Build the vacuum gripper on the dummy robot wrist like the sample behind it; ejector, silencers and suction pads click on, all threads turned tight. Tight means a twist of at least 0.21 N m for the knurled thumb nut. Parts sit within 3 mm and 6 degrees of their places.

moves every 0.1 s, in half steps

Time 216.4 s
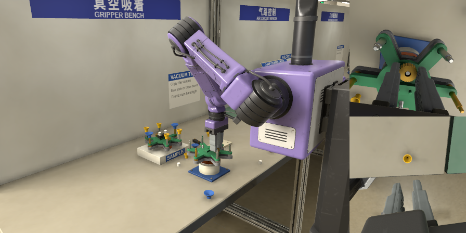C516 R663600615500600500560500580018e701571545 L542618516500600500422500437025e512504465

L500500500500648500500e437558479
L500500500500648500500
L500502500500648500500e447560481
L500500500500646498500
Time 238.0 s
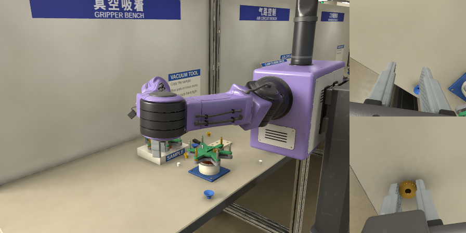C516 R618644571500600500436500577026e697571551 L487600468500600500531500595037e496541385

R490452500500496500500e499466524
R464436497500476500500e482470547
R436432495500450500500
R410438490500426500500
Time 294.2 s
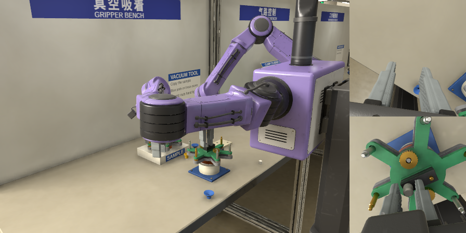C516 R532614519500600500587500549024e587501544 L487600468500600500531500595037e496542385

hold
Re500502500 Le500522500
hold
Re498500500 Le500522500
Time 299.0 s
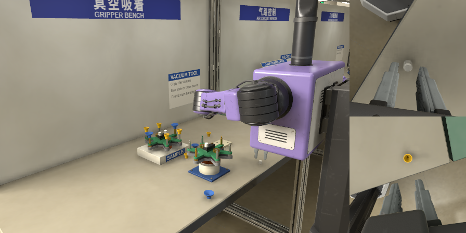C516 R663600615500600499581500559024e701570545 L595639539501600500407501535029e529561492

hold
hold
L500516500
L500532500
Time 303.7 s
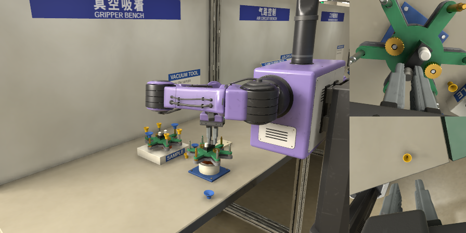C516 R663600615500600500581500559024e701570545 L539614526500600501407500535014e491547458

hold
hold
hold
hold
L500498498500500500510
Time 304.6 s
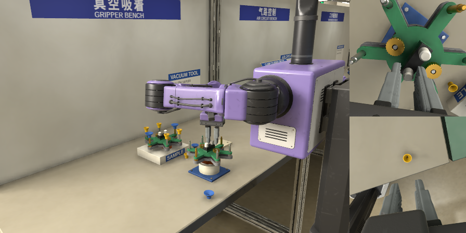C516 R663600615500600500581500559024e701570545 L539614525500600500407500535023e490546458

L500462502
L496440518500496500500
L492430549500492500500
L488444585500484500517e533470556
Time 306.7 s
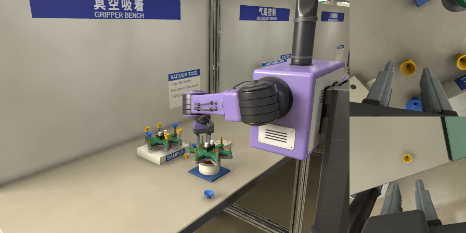C516 R663600615500600500581500559024e701570545 L533637567500600500400500492040e519561487

L498528500
L498534500
L498530500
L500520500
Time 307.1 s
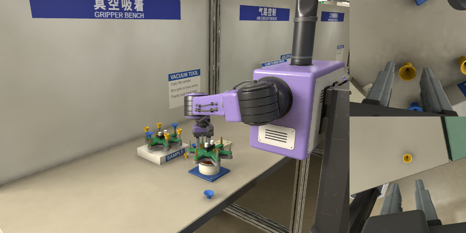C516 R663600615500600500581500559024e701570545 L533641567500600500400500492040e521564487

hold
hold
L500500498500500500460
hold
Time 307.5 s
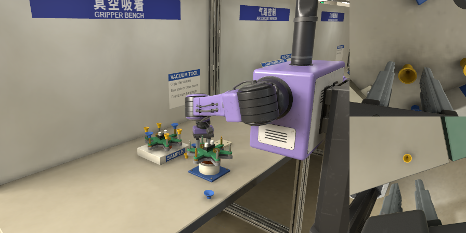C516 R663600615500600500581500559024e701570545 L533643567500600500400500492035e521564488

hold
hold
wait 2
L500476500
L500448498
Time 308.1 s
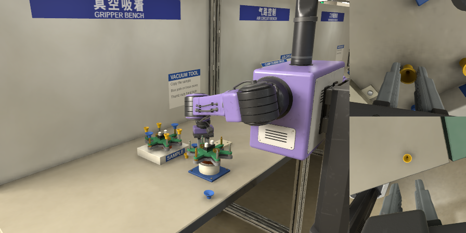C516 R663600615500600500581500559024e701570545 L533643567500600500400500492025e521564487

L498412489e459456483
L497388473e442442474
L493376454e428432461
L492370439e426424452
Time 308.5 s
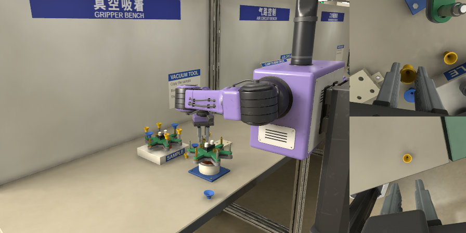C516 R663600615500600500581500559024e701570545 L532625563500600501400500492025e513555484

Re500500500 L491372427e428420442
L490374420e433424437
L488392410
L489418406
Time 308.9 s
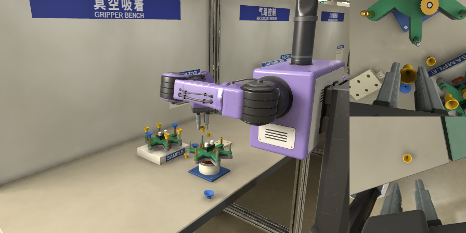C516 R663600615500600500581500559024e701570545 L531607553500600501400500492025e501543474

L491468425
L494510450
L497526475
hold
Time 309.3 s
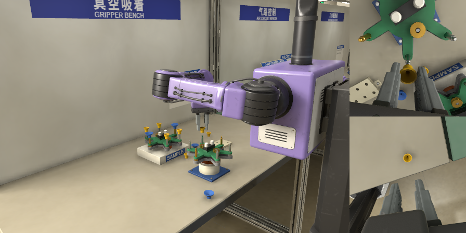C516 R663600615500600500581500559024e701570545 L530605543500600500400500492025e496540467

L500508498
hold
hold
hold
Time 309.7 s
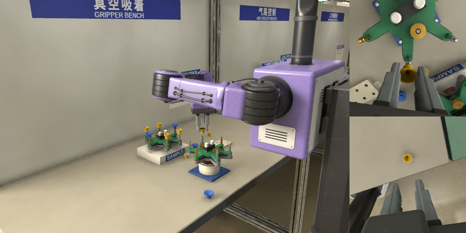C516 R663600615500600500581500559024e701570545 L530606542500600500400500492025e496540466

L500510500
L500520500e500518502
L500526500
L498528500
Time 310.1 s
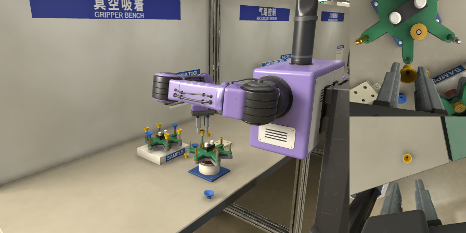C516 R663600615500600500581500559024e701570545 L530609543500600500400500492025e496542467

L498530500
L500532500
L500528498
L500526500
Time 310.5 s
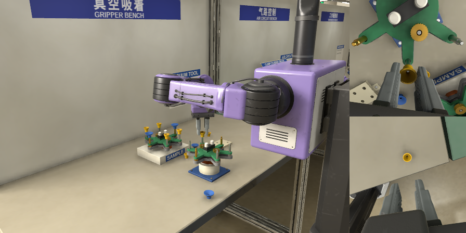C516 R663600615500600500581500559024e701570545 L530610542500600501400500492025e496543467

L498514500
L498500500
L498496500
hold
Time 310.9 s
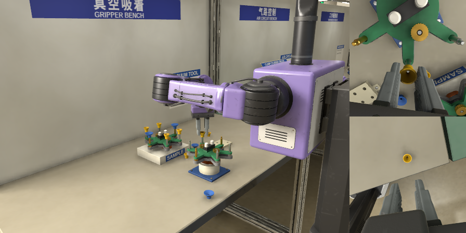C516 R663600615500600500581500559024e701570545 L530610543500600500400500492025e496543467

hold
hold
L498496498500500502510
Le500504500
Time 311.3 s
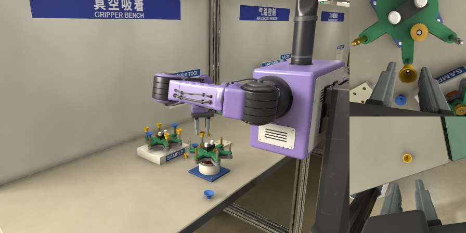C516 R663600615500600500581500559024e701570545 L530610543500600500400500492035e496542467

hold
L500500500500500500500
L500496500
L500478500
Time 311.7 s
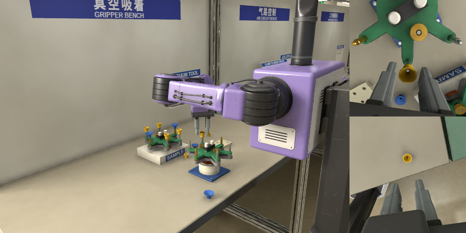C516 R663600615500600500581500559024e701570545 L530609543500600500400500492035e496543467

L498456502500502500500
L490446510500516500500
L480450518500534500505e504488503
L472468527500556500500e506514511
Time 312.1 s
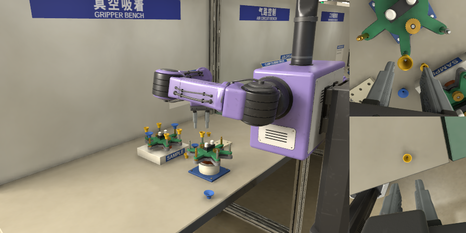C516 R663600615500600500581500559024e701570545 L528602544500600500400500503040e496539467

L467486532500574500500e506530511
L464504534500586500500e507540514
L464514534500592500500e509542516
L467524530500594500500e511548515
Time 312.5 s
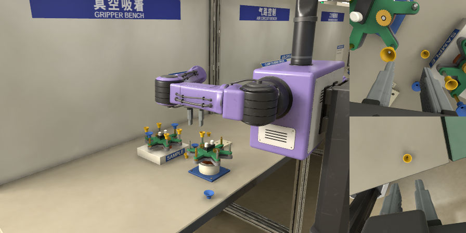C516 R663600615500600500581500559024e701570545 L522602550500600500412500547040e497545469

L472530527500594500500e514548519
L474536525500594500500e514548513
L475538523502594500500e514546513
L478542520502594500500e514548511
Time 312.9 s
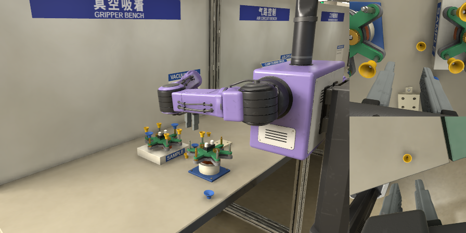C516 R663600615500600500581500559024e701570545 L518607554501600500447500585040e500552472

L480542518502594500500e514544509
L482546517500594500500e517544508
L482546517502594500500e516540510
L483548515502594500500e516538510
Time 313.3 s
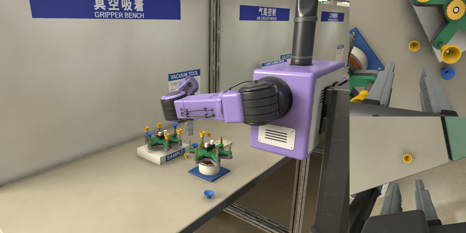C516 R663600615500600500581500559024e701570545 L515615556501600500495500600040e502559473

L485548513502594500500e517538508
L487548512500590502500e519534506
L490552510500582502500e519532506
L490566508500558500500e521536506
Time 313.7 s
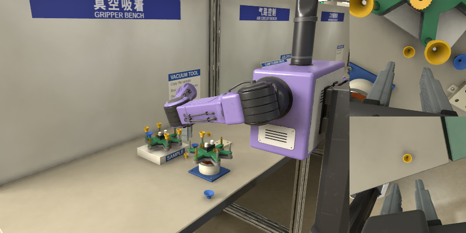C516 R663600615500600500581500559024e701570545 L513623558500600499542500591040e505565475

L492580509502534500500e521540506
L493584505e520538504
L497576504e520532504
L498550500
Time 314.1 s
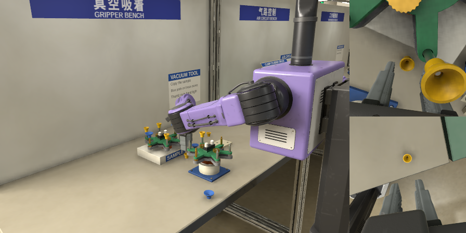C516 R663600615500600500581500559024e701570545 L512635559500600500551500586040e509571476

L500528500
hold
hold
hold
hold
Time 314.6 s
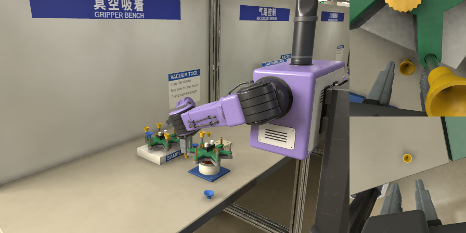C516 R663600615500600500581500559024e701570545 L512637559500600500551500586040e510572476

L500514498
L498528498
L498534498
L500530500
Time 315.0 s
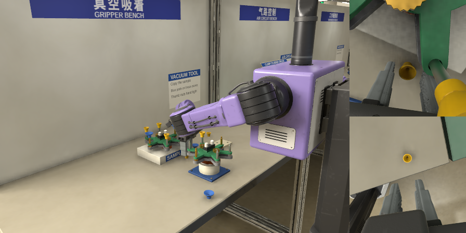C516 R663600615500600500581500559024e701570545 L512641559500600500551500586040e510573476

L500520500
hold
hold
L498500498500500500460
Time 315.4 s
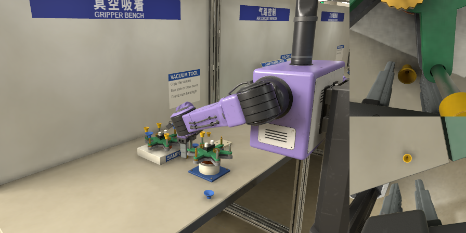C516 R663600615500600500581500559024e701570545 L512643559500600500551500586040e511574476

hold
hold
L500500500
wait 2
L500478500
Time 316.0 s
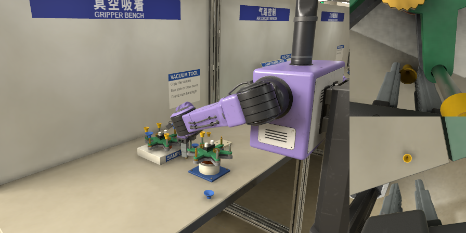C516 R663600615500600500581500559024e701570545 L512643559500600500551500586025e511574476

L500454500e488488498
L500420500e478472496
L501398496e473464492
L502382482e461456482
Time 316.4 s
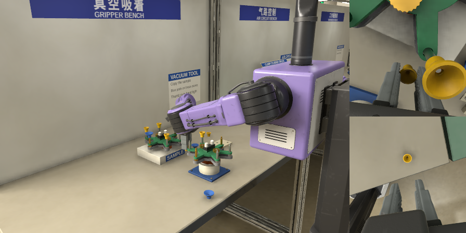C516 R663600615500600500581500559024e701570545 L512631559500600501551499586025e508570475

L502382462e451456469
L503390435e440460447
L506402411
L507414395
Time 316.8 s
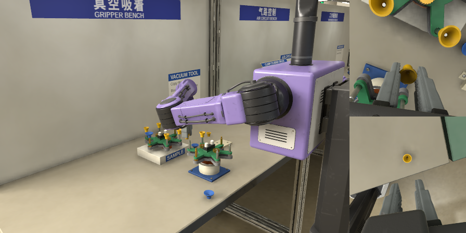C516 R663600615500600500581500559024e701570545 L513614549500600501551499586025e499564468

L509422387
L509434387e446460413
L510448394e456470415
L507480418e472488437
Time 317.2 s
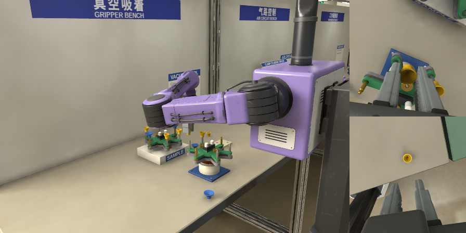C516 R663600615500600500581500559024e701570545 L514603532500600501551499586025e490558454

L505510446e486508458
L501522474
L502518490
hold
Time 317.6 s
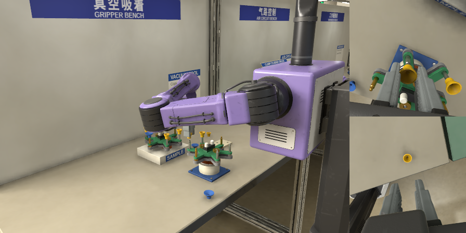C516 R663600615500600500581500559024e701570545 L515606527500600500551500586025e488559448

hold
hold
L500510498
L500518500
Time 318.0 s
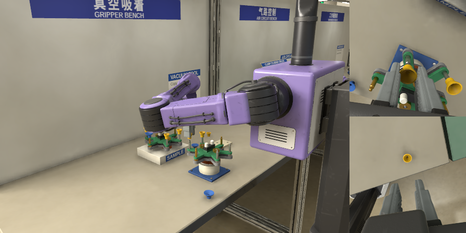C516 R663600615500600500581500559024e701570545 L515606527500600500551500586025e488559448

L500526500
L500528500
L500532500
L500532500
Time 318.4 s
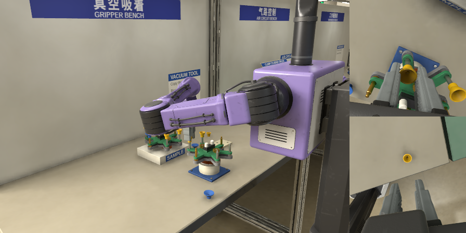C516 R663600615500600500581500559024e701570545 L515610527500600501551500586025e488561448

L500528498
L500524498
L498512500
L498500500e500502500
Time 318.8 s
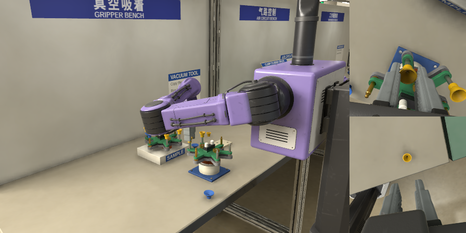C516 R663600615500600500581500559024e701570545 L515610527500600501551499586025e488561448

L498496500e500502500
hold
hold
hold
hold
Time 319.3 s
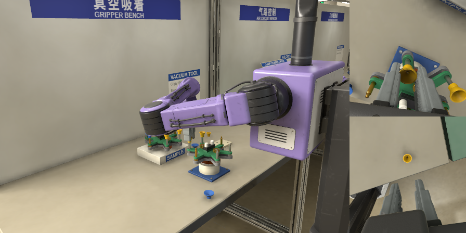C516 R663600615500600500581500559024e701570545 L515610527500600500551500586025e488562448

L500496498498500500510
hold
hold
hold
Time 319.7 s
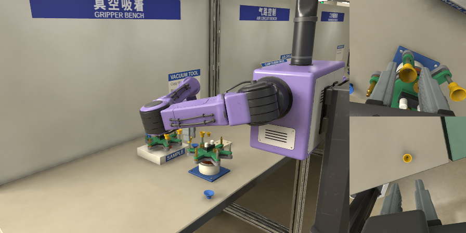C516 R663600615500600500581500559024e701570545 L515610527500600500551500586035e488561448

R490500490500498500500 L500488500
R475502474500494500500 L500468500
R451502449500488500500 L487450485500494500500
R430504424500482500500e509502475 L461444459500486500500e483464456
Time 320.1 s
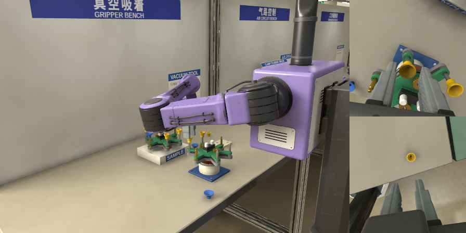C516 R660600612500600500579500561024e701570544 L515606527500600500551500586035e488558448

R414504405500478500500e507502475 L437454430500474500500e475472423
R404504392500476500500e506502479 L417470409500466500500e477482395
R392504402500474500500 L407486397500460500500e483488384
R378506426500474502500 L403496394500458500500e491490378
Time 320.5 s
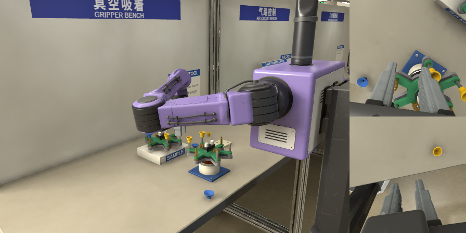C516 R645601597501600501571499570024e702570540 L503600515500600500536500593035e484555434

R367506452498472502500 L403500394500458500500e499490377
R359508469498474502500 L403500394498458500500e507490379
R355506472498474502500 L401502394498456500500e514486384
R354506466500474502500 L402502392498456500500e520488394
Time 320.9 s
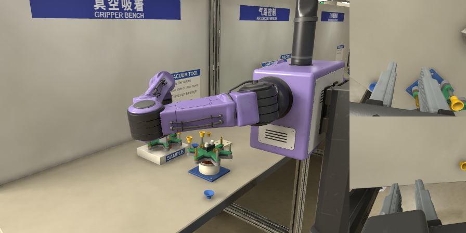C516 R624602590500600500560500580024e698565555 L488600498500600500514499599035e485553414

R356504454500474500500 L400502392498456500500e525490401
R361504443502474500500 L402500392500458500500
R367504432500474502500 L402500392500458502500
R373504423500474502500 L402498392500458502500
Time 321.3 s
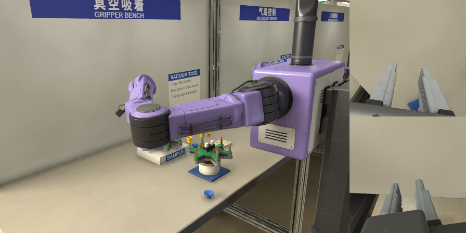C516 R602603582501600500548499588024e685552574 L472600481501600501490499599035e489551399

R379504414500474502500 L404500392498458502500
R385504403500474502500 L405500395498458500500
R394504392500472502500e357412552 L415500407500464500500
R401502384500472502500e352424537 L430500424500470500500
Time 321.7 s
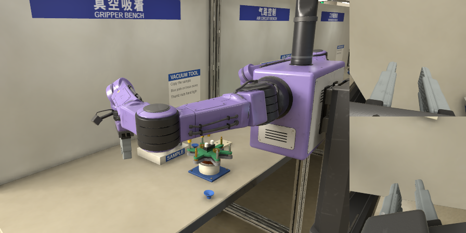C516 R583603568501600500535499594024e664535585 L457600464500600500467500595035e494549389

R411502376500472502500e350438524 L454500448500478500500
R423504370500474502500 L475500470
R434504364497474504500
R446504358498474502500e352460486
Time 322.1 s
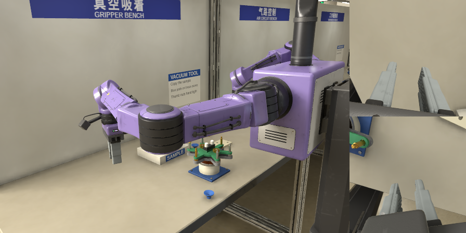C516 R571604548501600501521499598024e639525588 L451600458501600500459500591035e495549386

R457504354498474502500e356466474
R470504351498474502500e357474462
R478506350498474502500e363476453
R486506352498474502500e365480440 L500498500
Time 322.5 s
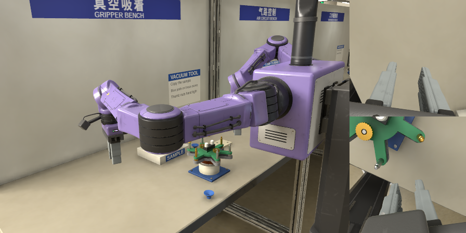C516 R565605525501600501507499600024e617520583 L451600458500600500458500591035e495549386

R472506357500474502500e366488429
R447506369500472502500e367502422
R421510378498472502500e373514414
R403516384498472502500e380528410
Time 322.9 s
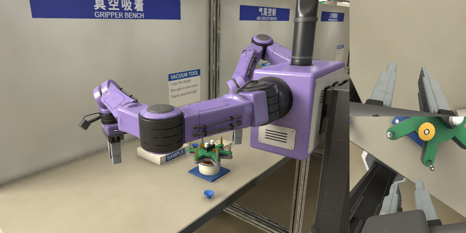C516 R559606504500600501492499600024e595519571 L451600458500600500458500591035e495549386

R400530390498474502528e388542408
R403548396498474502500e399558408
R410570404498474502500e410572410
R418590414500474502500e422586412
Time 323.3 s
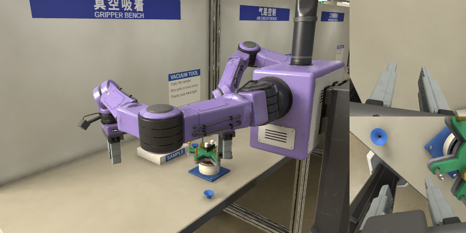C516 R543612487501600500478500598052e578526556 L451600458500600500458500591035e495548386

R426602421500474502500
R433608429500474502500
R445604442499476504500
R461590459499480504500e476578450
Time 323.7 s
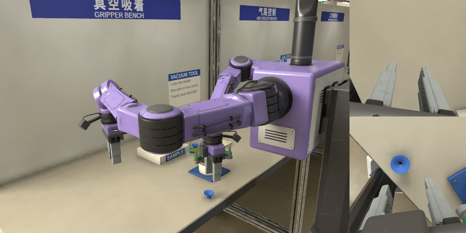C516 R533629475501600500465500594052e569540543 L451600458500600500458500591035e495549386

R476566477499486504500e489568473
R488538489
hold
hold
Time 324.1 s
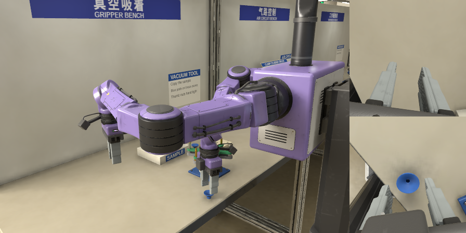C516 R530637472500600500459500591052e568549539 L451600458500600500458500591035e495549386

L500500500
hold
R500502500
R500516500
R500528500e502530500
